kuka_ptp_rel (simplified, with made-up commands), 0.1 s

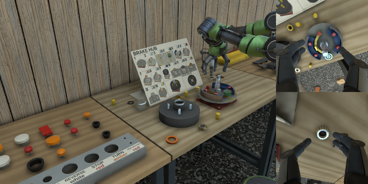R joints 12 18 61 37 -95 66, 541 -255 59, 0 0 -100, 17 -98 0, 57, tips 0 -38 145, 12 36 147, -12 36 146. L joints -20 7 93 40 -110 71, 454 4 165, 10 -8 -99, -74 -67 -1, 89, tips 0 54 146, 12 -52 147, -12 -53 147. Torso joints 837. Base. Camera 118 1201 618, 51 -75 -43, -84 -55 -5

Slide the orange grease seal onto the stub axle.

R: PTP_REL {A1 0.01, A2 0.03, A3 -0.06, A4 0.00, A5 0.01, A6 -0.02}
R: GRIP(57.5)
L: PTP_REL {A1 3.15, A2 -1.20, A3 1.75, A4 0.15, A5 -0.12, A6 0.60}
L: GRIP(67.2)
L: SET_thumb({thumb_x 0.0, thumb_y -3.6, thumb_z -2.9})
L: SET_index({index_x 0.0, index_y 3.4, index_z -3.5})
L: SET_middle({middle_x 0.0, middle_y 3.2, middle_z -2.5})
